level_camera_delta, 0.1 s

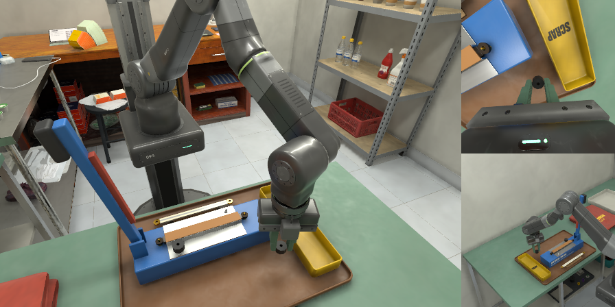R 107 502 346, 0 100 0, 100 0 -1, 25. Base. Camera 573, 0 59 80, 100 1 0

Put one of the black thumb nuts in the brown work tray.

R500532500500500499494 B500500500
